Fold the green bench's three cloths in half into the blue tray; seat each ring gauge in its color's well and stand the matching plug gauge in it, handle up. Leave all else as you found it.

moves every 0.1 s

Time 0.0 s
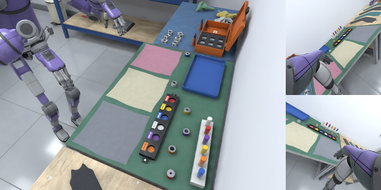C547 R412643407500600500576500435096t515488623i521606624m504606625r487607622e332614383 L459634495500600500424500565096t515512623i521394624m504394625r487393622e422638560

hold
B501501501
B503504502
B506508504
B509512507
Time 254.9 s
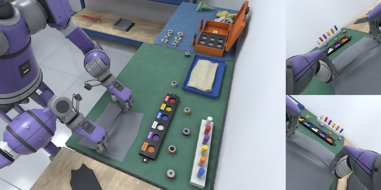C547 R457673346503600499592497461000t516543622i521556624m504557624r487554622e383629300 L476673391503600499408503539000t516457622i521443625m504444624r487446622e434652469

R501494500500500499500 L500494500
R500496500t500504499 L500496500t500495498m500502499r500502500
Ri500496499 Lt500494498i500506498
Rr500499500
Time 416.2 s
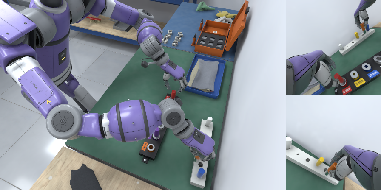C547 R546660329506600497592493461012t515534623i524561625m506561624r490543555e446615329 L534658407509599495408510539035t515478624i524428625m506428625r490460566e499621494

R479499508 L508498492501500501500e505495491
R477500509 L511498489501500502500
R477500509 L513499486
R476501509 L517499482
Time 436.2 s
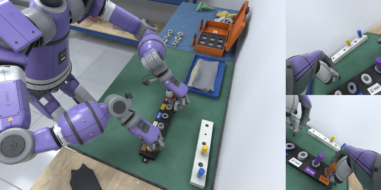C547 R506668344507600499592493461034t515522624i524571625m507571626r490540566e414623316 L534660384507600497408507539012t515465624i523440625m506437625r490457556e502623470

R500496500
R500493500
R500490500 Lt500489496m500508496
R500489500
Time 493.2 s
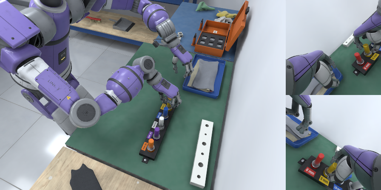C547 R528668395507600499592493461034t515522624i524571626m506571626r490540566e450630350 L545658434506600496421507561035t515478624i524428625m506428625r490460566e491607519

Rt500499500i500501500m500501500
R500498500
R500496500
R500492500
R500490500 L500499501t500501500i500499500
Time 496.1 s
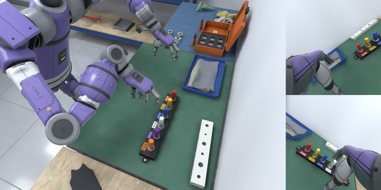C547 R500650384507600497592492461088t515495624i524598625m506598625r490540566e439627333 L526649458507600497409507540096t515511623i524398626m507396626r490460566e473588538

R484499493t500494500i500505500m500506500 L496499505500498500500i500495498
R485499493 L498499503
R486499493t501496499i500504499m500505500
R489499495t501497499i499503499m500504500
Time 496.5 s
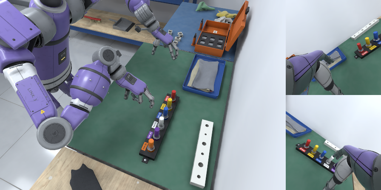C547 R494649381507600497592492461096t515490624i524603625m506604625r490540566e434628329 L526649459507600497408508539096t515512623i524398626m507394626r490460566e472586539

R493499497
R497500499
R499500500t500499500
hold
hold
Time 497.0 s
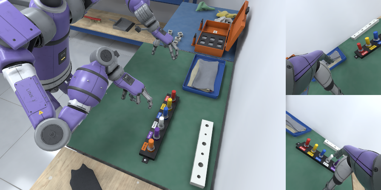C547 R492649380507600497592493461096t515487623i523605624m506606625r490540566e433628328 L526649459507600497408507539096t515512623i523398626m507394626r490460566e472586539

R500500500
hold
hold
hold
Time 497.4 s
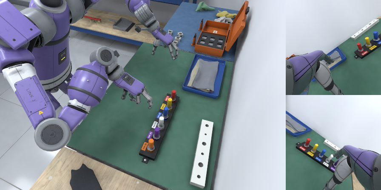C547 R492649380507600497592493461096t515488623i523605624m506606625r490540566e433628328 L526649459507600497408508539096t515512623i523398626m507394626r490460566e472586539

hold
hold
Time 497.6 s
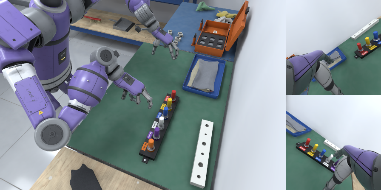C547 R492649380507600497592493461096t515488623i523605624m506606625r490540566e433628328 L526649459507600497408508539096t515512623i523398626m507394626r490460566e472586539

hold
hold
hold
hold
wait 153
done
